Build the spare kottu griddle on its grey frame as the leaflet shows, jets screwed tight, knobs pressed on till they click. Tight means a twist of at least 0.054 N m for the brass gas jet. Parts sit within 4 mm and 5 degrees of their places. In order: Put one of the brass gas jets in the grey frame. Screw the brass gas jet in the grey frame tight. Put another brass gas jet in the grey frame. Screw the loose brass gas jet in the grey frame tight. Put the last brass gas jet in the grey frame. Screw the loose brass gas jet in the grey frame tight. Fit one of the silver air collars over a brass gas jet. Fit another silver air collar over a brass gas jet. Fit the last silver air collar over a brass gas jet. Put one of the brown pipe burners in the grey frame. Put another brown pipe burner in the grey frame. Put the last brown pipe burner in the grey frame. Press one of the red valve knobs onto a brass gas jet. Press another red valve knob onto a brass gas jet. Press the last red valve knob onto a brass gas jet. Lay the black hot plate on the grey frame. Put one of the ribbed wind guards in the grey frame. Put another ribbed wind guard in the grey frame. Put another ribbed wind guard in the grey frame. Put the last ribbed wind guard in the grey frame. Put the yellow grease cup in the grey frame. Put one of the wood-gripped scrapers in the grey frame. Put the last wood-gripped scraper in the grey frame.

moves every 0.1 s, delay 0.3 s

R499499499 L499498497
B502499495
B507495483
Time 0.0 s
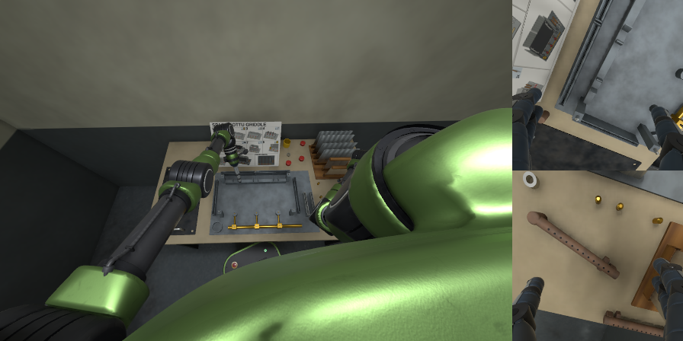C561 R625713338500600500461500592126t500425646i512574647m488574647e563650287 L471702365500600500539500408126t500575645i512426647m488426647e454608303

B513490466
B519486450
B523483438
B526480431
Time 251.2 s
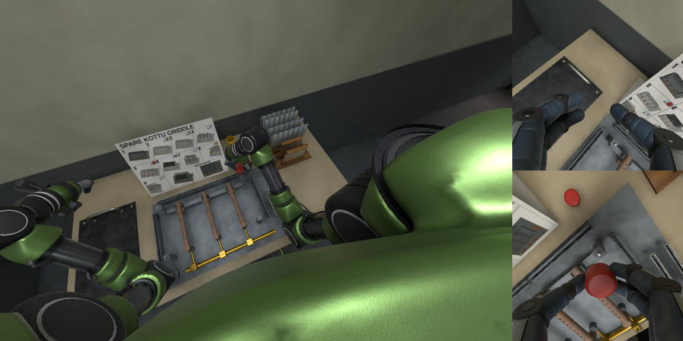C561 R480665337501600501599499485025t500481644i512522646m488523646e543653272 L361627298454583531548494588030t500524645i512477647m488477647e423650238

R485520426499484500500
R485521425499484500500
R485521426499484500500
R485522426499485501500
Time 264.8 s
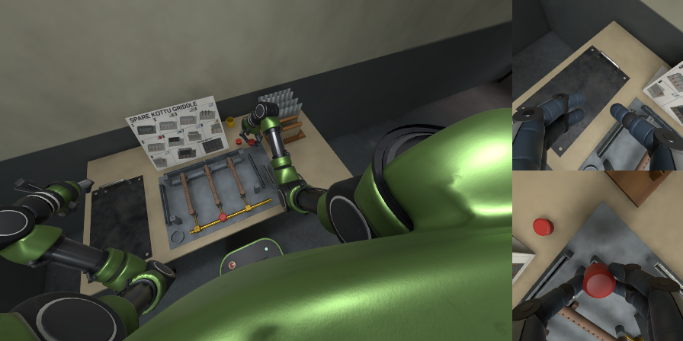C561 R493673386500600501595500470025t500479644i512520646m488521646e536647300 L361627297454583531548494588030t500524645i512477647m488477647e423650237

R497505421499479500500
R497507422499478500500
R497509422499478500500
R497512422499478500500
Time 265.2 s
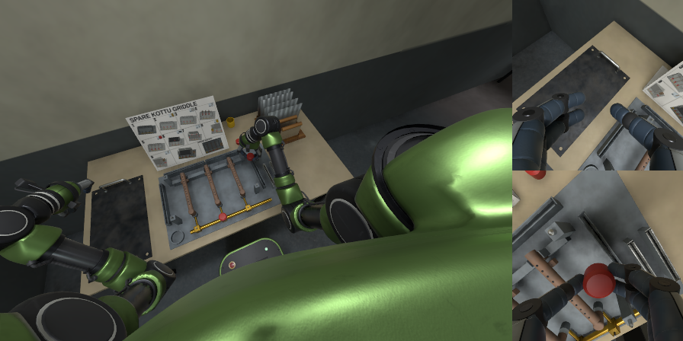C561 R492673361500600501600500491025t500479644i512520646m488521646e540652283 L361627297454583531548494588030t500524645i512477647m488477647e423650238

R497516423499479500500
R497522426499481500500
R498528432499482500500
R499532449499486500500
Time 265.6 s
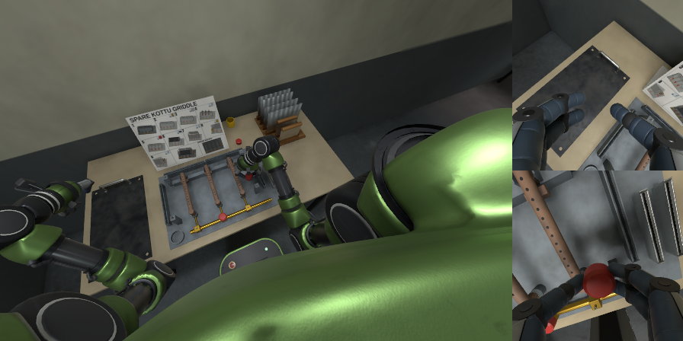C561 R491676334500600501599500517025t500479644i512520646m488521646e548653264 L361627298454583531548494588030t500524645i512477647m488477647e423650238

R500532467499490500500
R500523484499494501500
hold
hold
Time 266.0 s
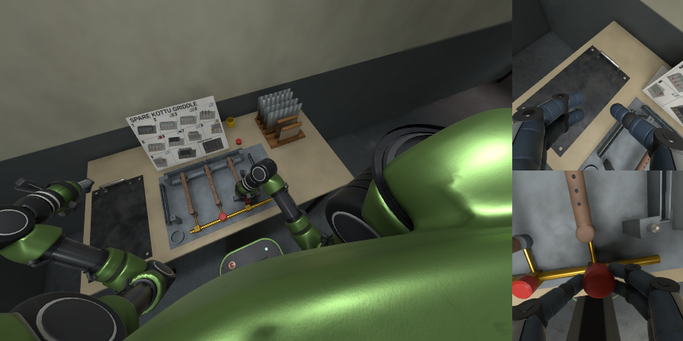C561 R490686314500600501593499536025t500479644i512520646m488521646e558651253 L361627298454583531548494588030t500524645i512477647m488477647e423650238

hold
hold
hold
hold
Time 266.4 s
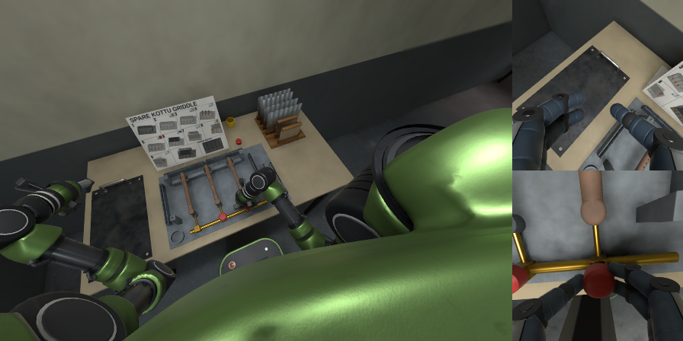C561 R490690311500600500592500539025t500479644i512520646m488521646e559651251 L361627298454583531548494588030t500524645i512477647m488477647e423650238

R502500500
Ri500478491
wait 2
R501504500t500525490i500476489m500476490
R501509500500501499500t500527488i500474488m500474489
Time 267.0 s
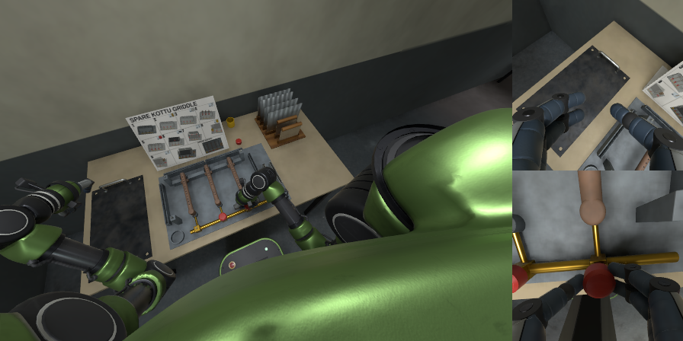C561 R490690311500600500592500539025t500479644i512520646m488521646e559651251 L361627298454583531548494588030t500524645i512477647m488477647e423650238

R501514500t500528488
R501515499i500474488
R501513499
R500511499
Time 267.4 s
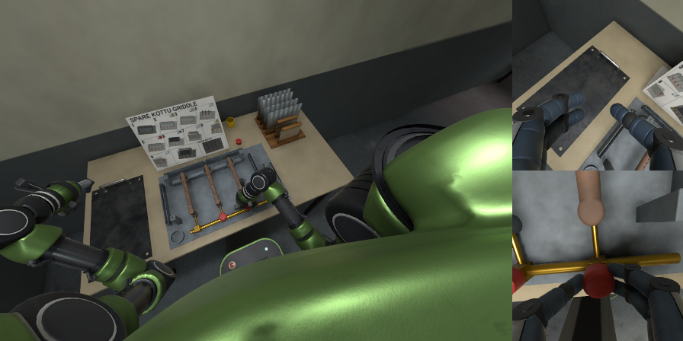C561 R490693311500600500592500539024t500479644i512520646m488520646e560651251 L361627298454583531548494588030t500524645i512477647m488477647e423650238

R501511499
R501513499
Rt500530485i500476490m500475490
hold
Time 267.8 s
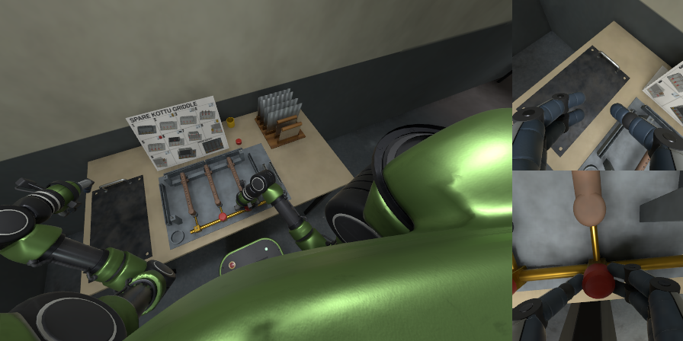C561 R490696311500600500592499539024t500479644i512519645m488520645e560651251 L361627298454583531548494588030t500524645i512477647m488477647e423650238

hold
hold
R501507500
R501504500
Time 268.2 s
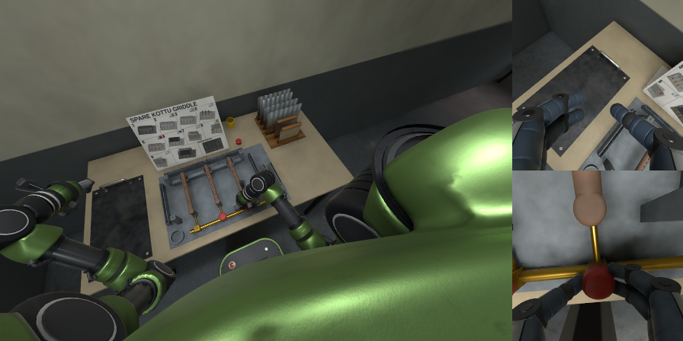C561 R490696312500600501592499539024t500479643i512520645m488520645e560651252 L361627298454583531548494588030t500524645i512477647m488477647e423650238

R501501500
R501498500
hold
hold
hold
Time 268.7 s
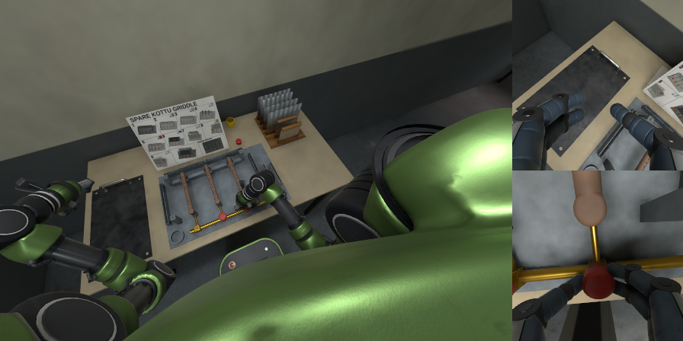C561 R490696311501600500592499539024t500479644i512520645m488520645e560651252 L361627298454583531548494588030t500524645i512477647m488477647e423650238

Rt500523490i500482494m500481494
Rt500508497i500494498m500493498
Rt500499500i500501500m500501500
Rt500498500i500502500m500502500
Rt500498500i500503500m500503500
Rt500497500i500504500m500504500
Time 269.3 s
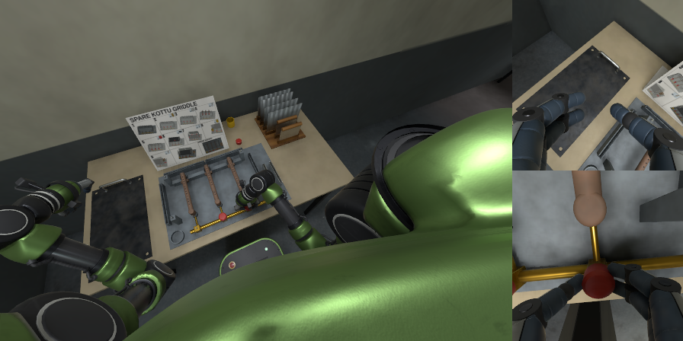C561 R490696311501600500592499539026t500477644i512520645m488520646e560651251 L361627298454583531548494588030t500524645i512477647m488477647e423650238

hold
Rm500503500
Ri500502500m500503500
Rt500498501i500503501
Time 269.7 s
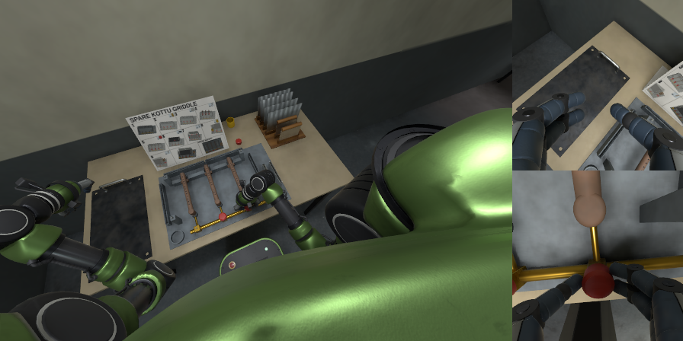C561 R490695311501600500592499539033t500474644i512524645m488524646e560651251 L361627298454583531548494588030t500524645i512477647m488477647e423650238

R501497499i500503501m500502501
R501488499t500498501m500502501
R501476501t500497501i500504501m500503501
R499467510500501500500t500497500m500503500
R498463523500503500500
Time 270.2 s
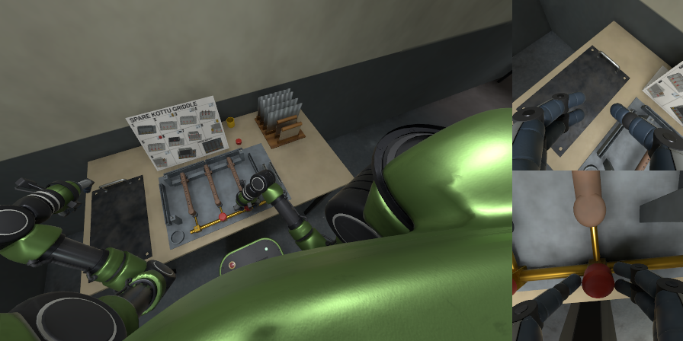C561 R490694311500600500592500539040t500471645i512528646m488528646e560651251 L361627298454583531548494588030t500524645i512477647m488477647e423650238

R497463540500508500500
R496465555500514500500
R496469565500520500500
R497474570500523500500
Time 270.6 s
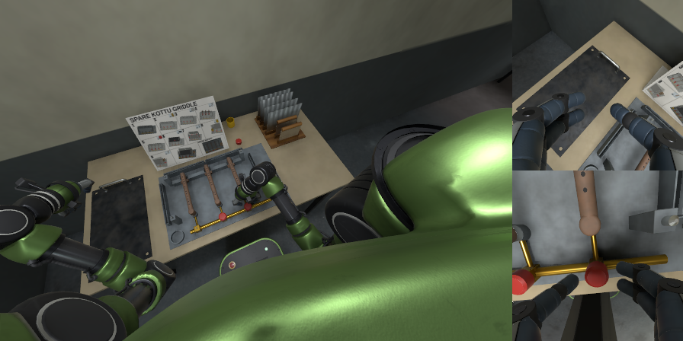C561 R489683318500600500593500535045t500468645i512531647m488531647e554653257 L361627298454583531548494588030t500524645i512477647m488477647e423650238

R498480572500525500500
R498485573501527500500
R497491573501528500500
R496497574501529499500
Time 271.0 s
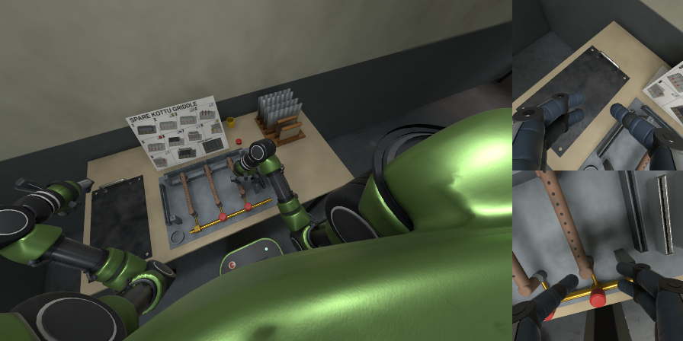C561 R488674341500600499599500511046t500468645i512531647m488531646e543653274 L361627298454583531548494588030t500524645i512477647m488477647e423650238

R494504574501529499500
R492509573501529500500
R489515572502529500500
R488519570502529500500
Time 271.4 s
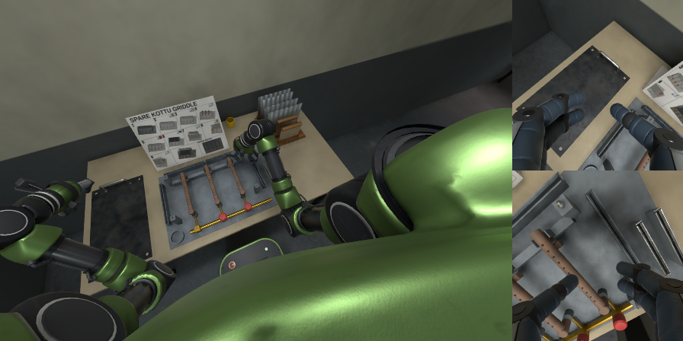C561 R486672366500600499597499478046t500468645i512531647m488531646e536650290 L361627297454583531548494588030t500524645i512477647m488477647e423650238

R485524568502528500500
R483528567502527500500
R480532564502525500500
R479534560502522500500
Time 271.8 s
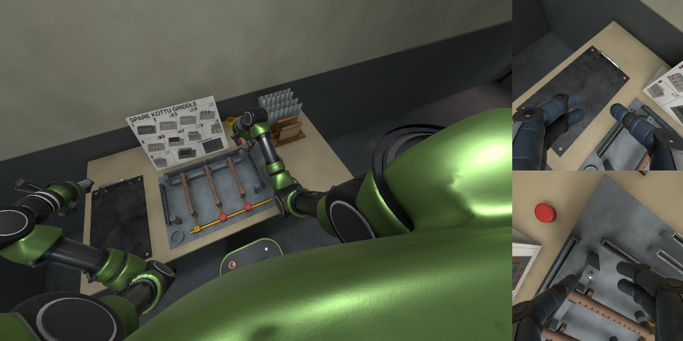C561 R482678390500600499584499446046t500468645i512531647m488531646e530644305 L361627297454583531548494588030t500524645i512477647m488477647e423650237

R482532548502518500500
R486527535502513500500
R492518518502508500500
hold
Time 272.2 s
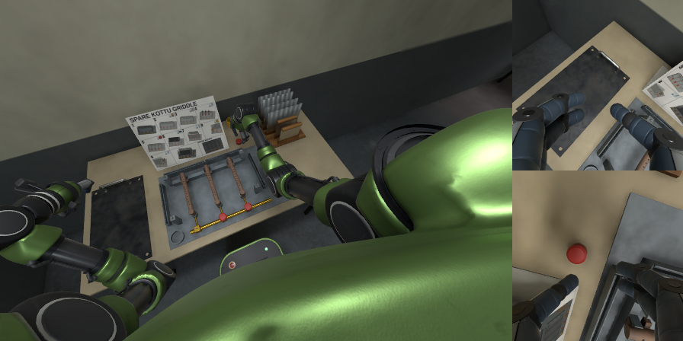C561 R476689411500600499567499426046t500468645i512531647m488531646e523634320 L361627297454583531548494588030t500524645i512477647m488477647e423650237

R499503500
hold
hold
R499512498
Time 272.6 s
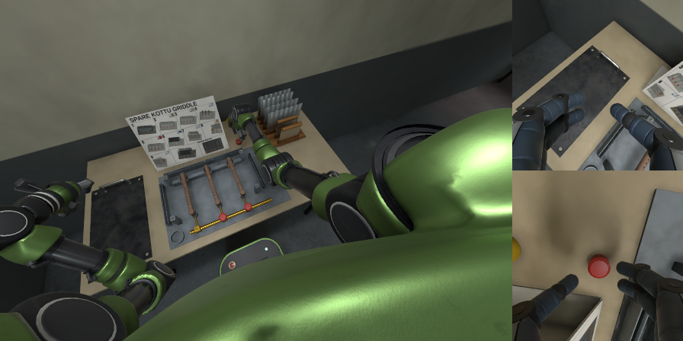C561 R473693416500600500561500421046t500468645i512531647m488531646e521630324 L361627297454583531548494588030t500524645i512477647m488477647e423650237

R499523497500499500500t500504500i500495500m500496500
R499532496t500505500m500495500
R500531497i500494500
R501521498t500505500i500494500m500495500
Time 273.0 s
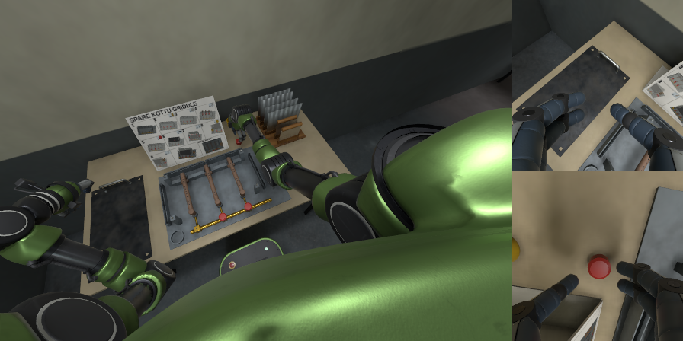C561 R473696416501600500562500421045t500469645i512530647m488531646e520629324 L361627297454583531548494588030t500524645i512477647m488477647e423650237

R501510499t500505500i500494500m500495500
Rt500505500i500494500m500495500
Rt500499500i500498500m500495500
Rt500499500i500499499m500495500
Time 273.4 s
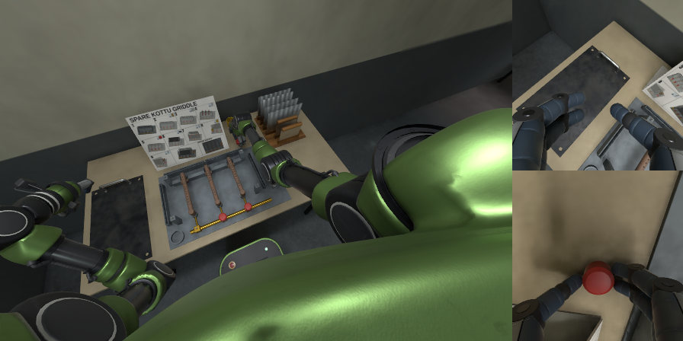C561 R473705416500600500562500422032t500475645i512523647m488525646e519628325 L361627297454583531548494588030t500524645i512477647m488477647e423650237

Rt500506498i500495498m500497499
Rt500518494i500487496m500491497
R501498499t500527489i500481493m500484493
R500486497500499501500t500526489i500479493m500481493
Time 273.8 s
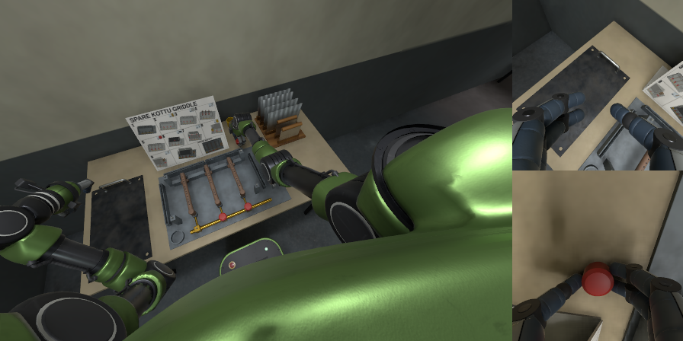C561 R473705416500600500562500422030t500475645i512522646m488521647e519628326 L361627297454583531548494588030t500524645i512477647m488477647e423650237

R498471492500496501500i500478492
R494458477500492500500t500523490
R489453460500488500500
R484455444500484500500
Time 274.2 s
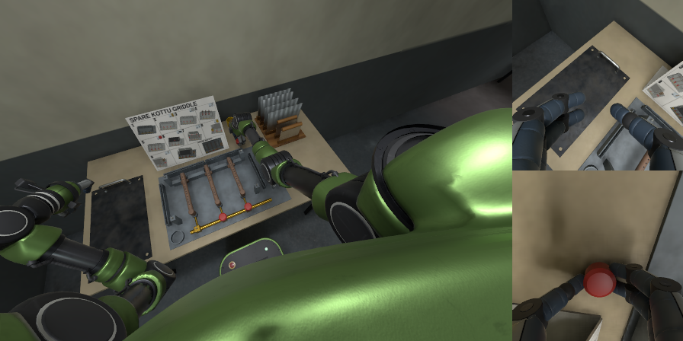C561 R473701415500600500563500422025t500479644i512522646m488521646e520630324 L361627297454583531548494588030t500524645i512477647m488477647e423650237

R481461434500482500500
R479468428499480500500
R478474426499479500500
R477479424499478500500
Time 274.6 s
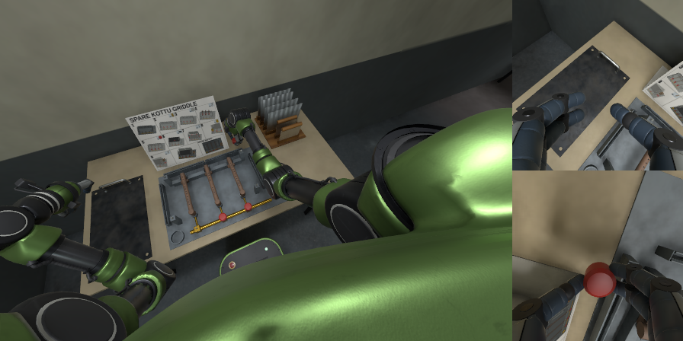C561 R468686399500600501575501434025t500479644i512522646m488521646e523639311 L361627297454583531548494588030t500524645i512477647m488477647e423650237

R477483423499478500500
R477486422499477500500
R477489422499477500500
R477492422499476500500
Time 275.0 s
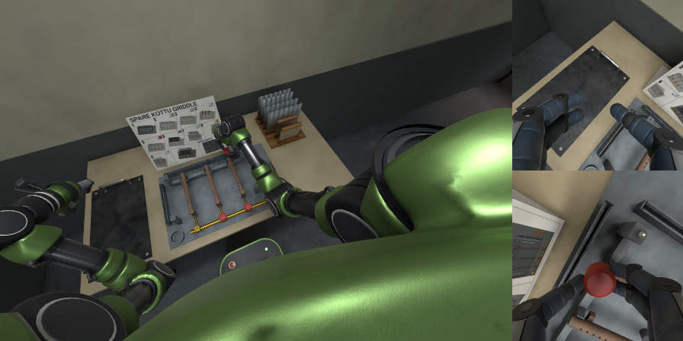C561 R460678374500600501589501454025t500479644i512522646m488521646e525646298 L361627297454583531548494588030t500524645i512477647m488477647e423650237

R477495422499476500500
R476497422499477500500
R476499422499477500500
R476502422499477500500
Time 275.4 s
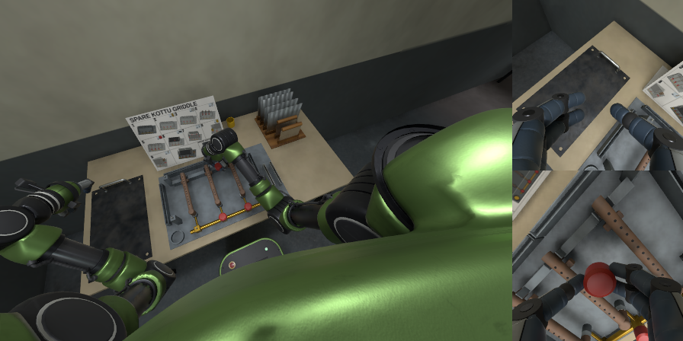C561 R452675348500600501598501480025t500479644i512522646m488521646e527649287 L361627297454583531548494588030t500524645i512477647m488477647e423650238

R477505422499478500500
R477509422499479500500
R477514423499480500500
R477520425499481501500
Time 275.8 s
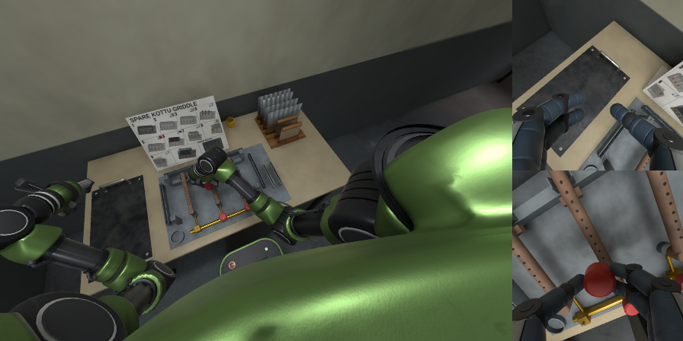C561 R444676322500600501600500507025t500479644i512522646m488521646e529651279 L361627298454583531548494588030t500524645i512477647m488477647e423650238

R479526430499482501500
R484531444499485500500
R489531462499489500500
R495523480499493501500
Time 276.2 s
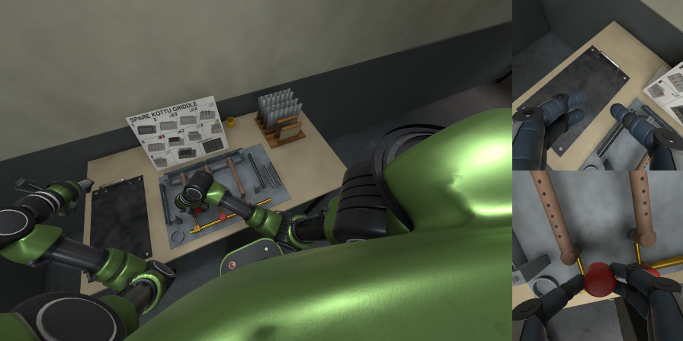C561 R436682297500600501596500529025t500479644i512522646m488521646e531652273 L361627298454583531548494588030t500524645i512477647m488477647e423650238

R498512492499497501500
Rt500520493i500480493m500483494
R501500499t500515496i500484495m500487496
Rt500515495
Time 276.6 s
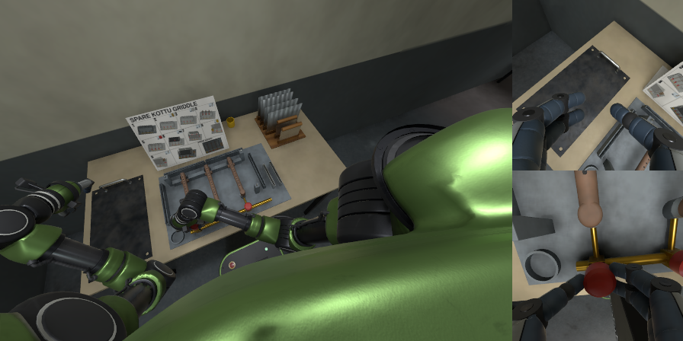C561 R433690287500600500592500539025t500479644i512522646m488521646e531652272 L361627298454583531548494588030t500524645i512477647m488477647e423650238

R501501499t500518494i500482494m500485495
R501504498t500521492i500481493m500484494
R501509498
R501512498
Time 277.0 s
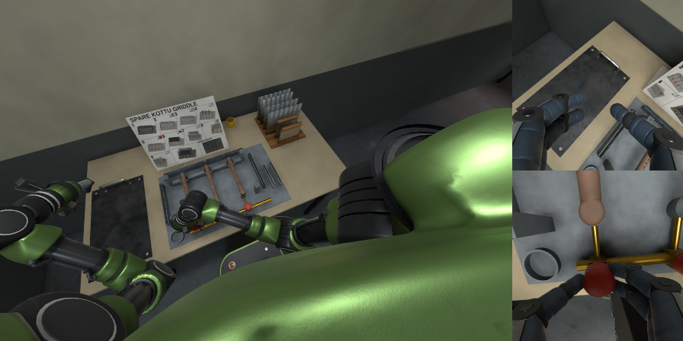C561 R433690287499600500592501539026t500478645i512521646m488520646e531652272 L361627298454583531548494588030t500524645i512477647m488477647e423650238

R501514499i500480493
R501513499
R501512499
R501511499
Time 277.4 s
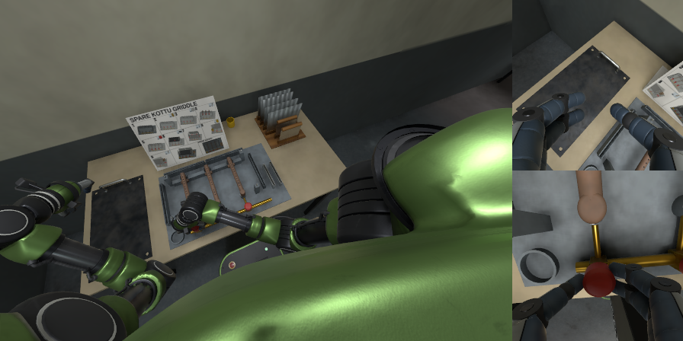C561 R433694286500600500592501539025t500478645i512521646m488520646e532652272 L361627298454583531548494588030t500524645i512477647m488477647e423650238

R501513500t500524490i500478492m500481493
R502513500t500527487i500476491m500479492
R501512500500500499500t500529485i500473490m500477491
hold
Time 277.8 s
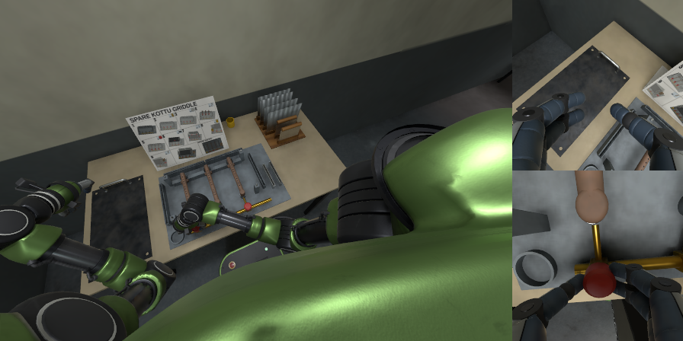C561 R432696286499600500592501539025t500479644i512522646m488520645e531652272 L361627298454583531548494588030t500524645i512477647m488477647e422650238

R502510500
R502507500i500473490
R502503500
R502500500
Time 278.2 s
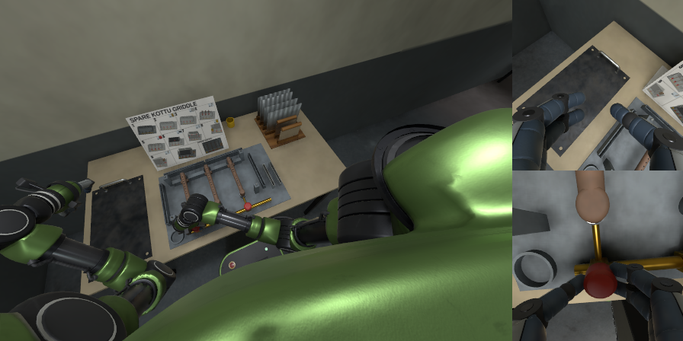C561 R432696286500600501592500539024t500480643i512522646m488521645e531652272 L361627298454583531548494588030t500524645i512477647m488477647e422650238

R502498500
hold
R502498500
hold
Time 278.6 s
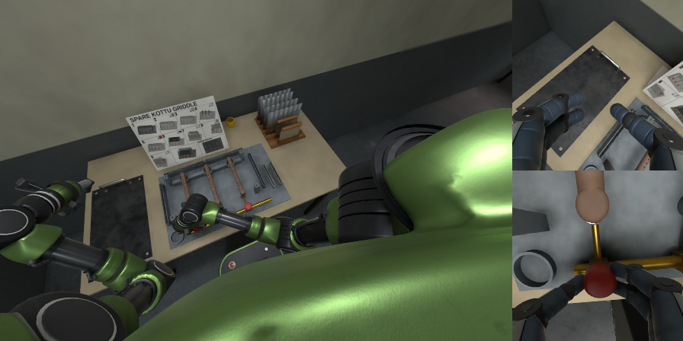C561 R433696286501600501592499539024t500480643i512522646m488520645e532652272 L361627298454583531548494588030t500524645i512477647m488477647e423650238

hold
Rt500523490i500480493m500482494
Rt500508497i500493498m500494498
Rt500499500i500501500m500501500
Rt500498500i500502500m500502500
Rt500498500i500503500m500503500
Rt500498500i500504500m500504500
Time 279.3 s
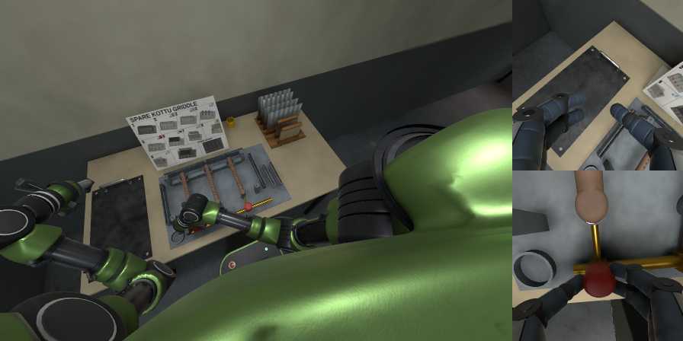C561 R433696286500600500592500539027t500478644i512522646m488521645e532652272 L361627298454583531548494588030t500524645i512477647m488477647e423650238

Rt500498500
hold
Rm500502500
Rt500498500i500501500m500502500
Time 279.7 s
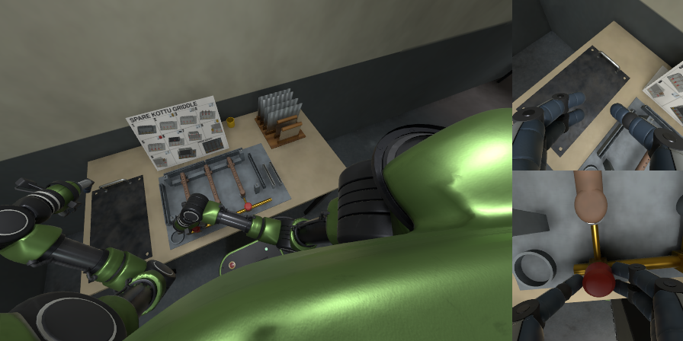C561 R433695286500600500592500539034t500475644i512526646m488525646e532652272 L361627298454583531548494588030t500524645i512477647m488477647e423650238

R501497499t500497501i500502501m500502501
R501487499t500497501m500502501
R503475501i500501501
R512466508501501501500t500506499i500495499m500495499
R524463518503503501500t500502500i500497500m500498500
R541465530504506501500t500509498i500492498m500493498
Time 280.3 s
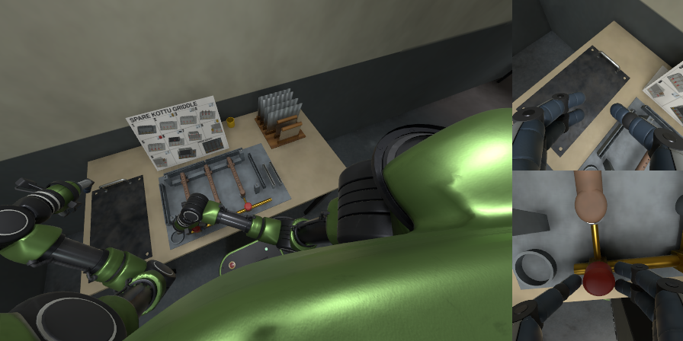C561 R433693286500600500592500539040t500471645i512529647m488528646e532652272 L361627298454583531548494588030t500524645i512477647m488477647e423650238

R552467539505507501500t500498501i500500501m500501500
R560471544506508500500i500501500m500501501
R563473546507508500500
R564476547507509500500
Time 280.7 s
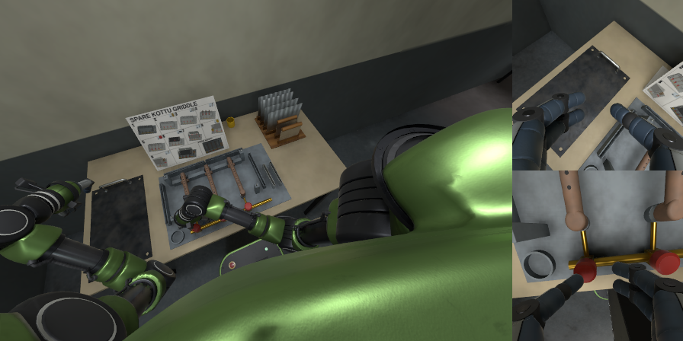C561 R442681293498600503594500535030t500477644i512523646m488524646e538653271 L361627298454583531548494588030t500524645i512477647m488477647e423650238

R564477547508509500500i500501500
R564479548508510499500
R564479548508510499500
R564480548508510499500
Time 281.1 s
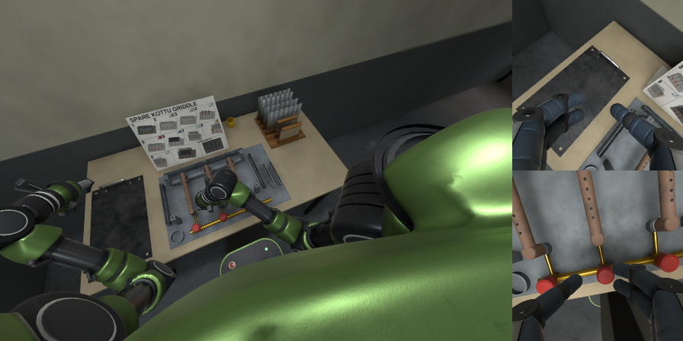C561 R462672309498599510597500526036t500473645i512526646m488526647e548653267 L361627298454583531548494588030t500524645i512477647m488477647e423650238

R564480548508510499500
R564480548509510499500
R564481548509510498500
R564481549509510498500
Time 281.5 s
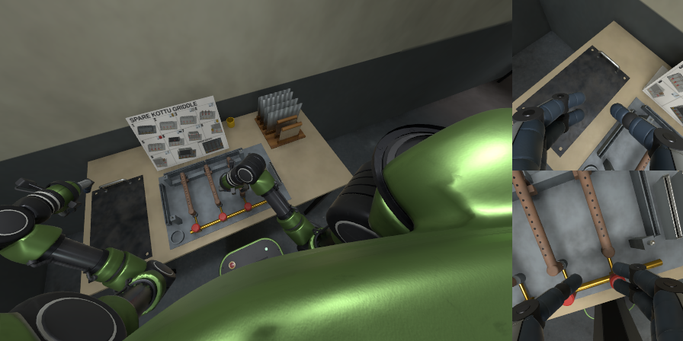C561 R483665326499598519599498514036t500473646i512526646m488526647e551653262 L361627298454583531548494588030t500524645i512477647m488477647e423650238

R564481549508510498500
R564481549508510498500
R564481549508510497500
R564482549508510497500
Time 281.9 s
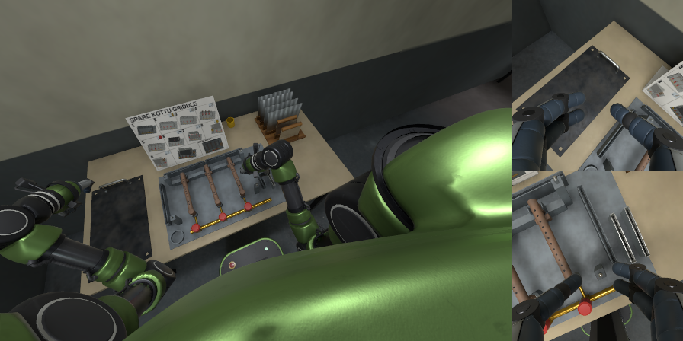C561 R505659342502596528600497503036t500473646i512526646m488526647e548653263 L361627298454583531548494588030t500524645i512477647m488477647e423650238

R565481549507509497500
R565482549506509497500
R563482548506508497500
R554484542505507498500
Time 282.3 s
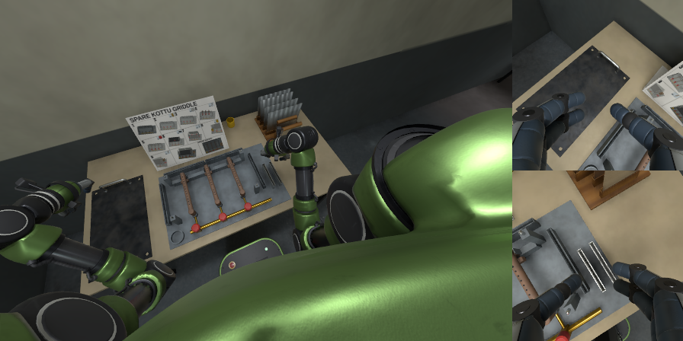C561 R526652359508593536599495491036t500473646i512526646m488526647e546653272 L361627298454583531548494588030t500524645i512477647m488477647e423650238

R543487533504505498500
R527492520503503499500
R513496509502502499500
R504498502
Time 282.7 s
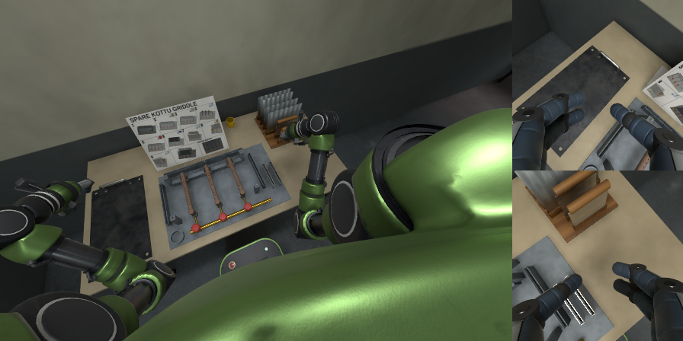C561 R546646375513591540598494482036t500473646i512526646m488526647e549652286 L361627298454583531548494588030t500524645i512477647m488477647e423650237

hold
hold
hold
hold
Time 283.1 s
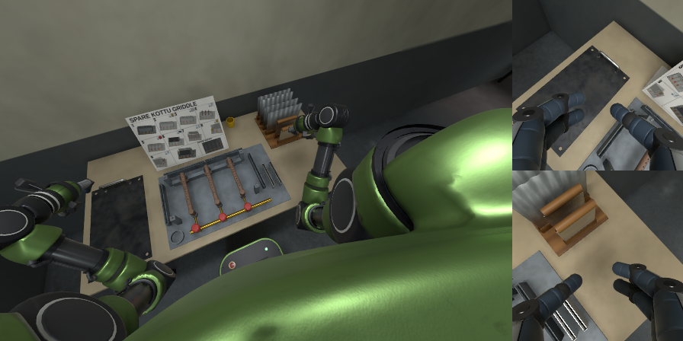C561 R551645379515590542598493479036t500473646i512526646m488526647e550651288 L361626297454583531548494588030t500524645i512477647m488477647e423650237

B500501503
B502504510
B504509522
B506514534
B507519545
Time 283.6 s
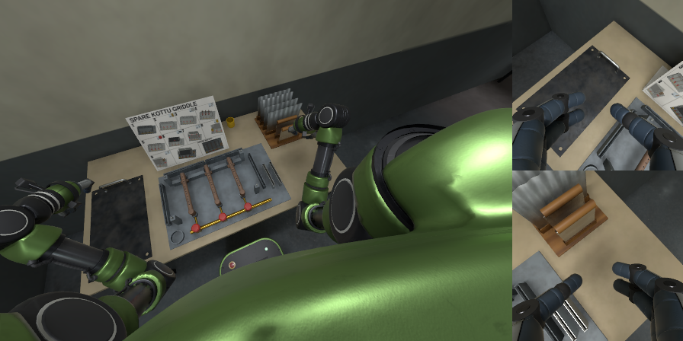C561 R551645379515590542598493479036t500473646i512526646m488526647e549651288 L361626297454583531548494588030t500524645i512477647m488477647e422650237

B509523555
B510527564
B511530571
B512532576
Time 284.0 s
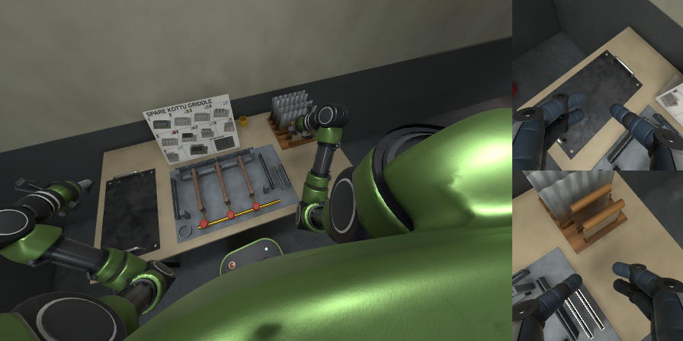C561 R550645379515590542598493479036t500473646i512526646m488526647e546651289 L360626297453583531548494588030t500524645i512477647m488477647e420650235

B513533581
B512534583
B512535583
B512534580
